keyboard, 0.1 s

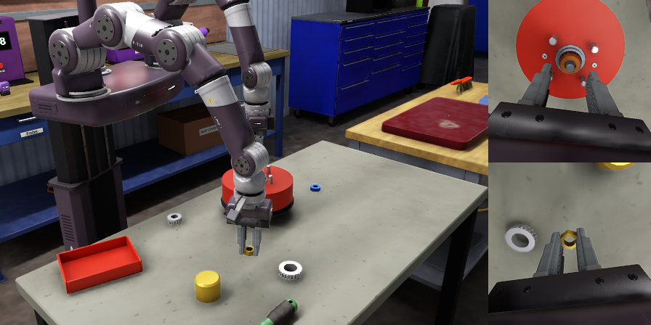R 8 601 895, -1 100 2, -98 -1 20, 22. L 33 489 1189, 1 100 0, -3 0 100, 52. Base. Camera 668, 0 40 92, 100 1 0

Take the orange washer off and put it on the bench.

R> a1 f11 s15 e5 x22
